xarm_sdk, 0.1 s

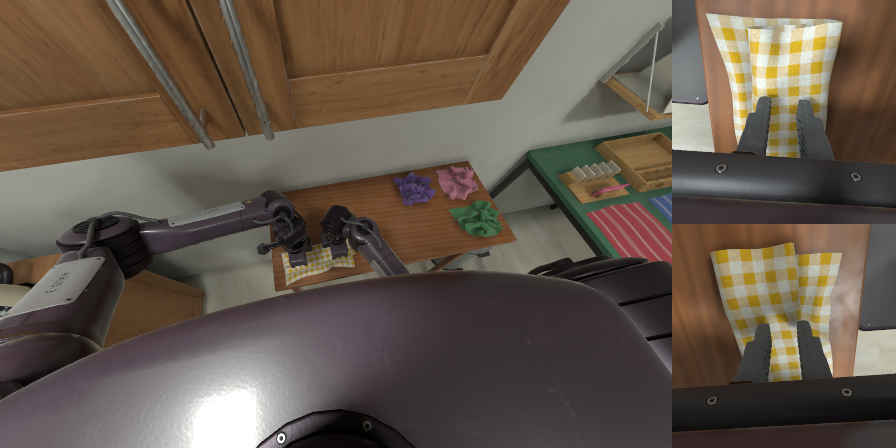R 375 -67 811, 0 0 -100, -100 0 0, 22. L 374 54 809, 0 0 -100, 100 0 0, 22. Base. Head -12 63. Camera 116 -12 1529, 44 -9 -89, -20 -98 0
right.set_servo_cartesian([375.1, -66.6, 811.2, 179.8, 0.2, -89.8])
right.set_gripper_position(170)
left.set_servo_cartesian([374.3, 53.8, 808.6, 180.0, 0.1, 89.9])
left.set_gripper_position(170)
base.move(0.0, 0.0, 0.0)
head.move(-11.5, 63.0)

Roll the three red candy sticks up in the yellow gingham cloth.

right.set_servo_cartesian([399.7, -66.1, 811.5, 179.9, 0.2, -89.7])
left.set_servo_cartesian([399.8, 54.0, 808.9, 180.0, 0.1, 90.0])
head.move(-11.6, 63.0)
